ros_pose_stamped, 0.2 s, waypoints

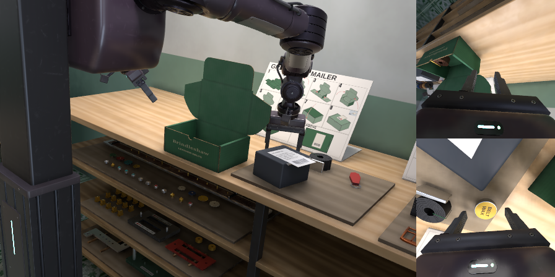R 620 -173 848, 15 9 -99, -50 86 0, 88. L 413 234 961, 54 -31 -79, 49 87 0, 40. Base. Camera -464 -748 1282, 73 60 -33, 65 -75 8
right_pose: {position: {x: 0.6196, y: -0.1730, z: 0.8480}, orientation: {x: -0.259, y: 0.962, z: 0.023, w: 0.083}}
right_gripper: {position: 0.0878}
left_pose: {position: {x: 0.4134, y: 0.2336, z: 0.9606}, orientation: {x: 0.241, y: 0.914, z: -0.085, w: 0.315}}
left_gripper: {position: 0.0400}
base: {forward: 0.0000, left: 0.0000, turn_left: 0.000}

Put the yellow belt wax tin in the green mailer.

right_pose: {position: {x: 0.6239, y: -0.1714, z: 0.8272}, orientation: {x: -0.259, y: 0.962, z: 0.023, w: 0.085}}
left_pose: {position: {x: 0.4139, y: 0.2338, z: 0.9602}, orientation: {x: 0.241, y: 0.914, z: -0.085, w: 0.315}}
